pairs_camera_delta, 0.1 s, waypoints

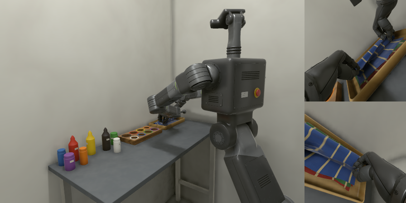R 200 149 1677, 4 99 15, -75 -7 66, 0, tips 15 46 121, 20 56 125, 3 54 124, -13 51 122, -28 54 109. L 91 161 1510, -24 77 59, 42 63 -65, 0, tips 13 -40 124, 23 -50 126, 4 -49 125, -12 -50 121, -27 -49 109. Base. Camera 448, -3 -99 -16

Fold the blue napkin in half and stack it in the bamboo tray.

R: position x=+0 y=+2 z=-2 rotation rx=-0.8 ry=+0.2 rz=-0.8 thumb thumb_x=+2 thumb_y=+8 thumb_z=-3 index index_x=+0 index_y=-7 index_z=-3 middle middle_x=+0 middle_y=-3 middle_z=-1 ring ring_x=+0 ring_y=+1 ring_z=+0 little little_x=+0 little_y=+0 little_z=+0 | L: position x=-4 y=+0 z=+0 rotation rx=-1.0 ry=+0.0 rz=-0.2 thumb thumb_x=+4 thumb_y=-18 thumb_z=-7 index index_x=-3 index_y=+11 index_z=-4 middle middle_x=+0 middle_y=+3 middle_z=-2 ring ring_x=-1 ring_y=+0 ring_z=+1 little little_x=+0 little_y=-1 little_z=+0 | base forward=+0 left=+0 turn_left=+0.0
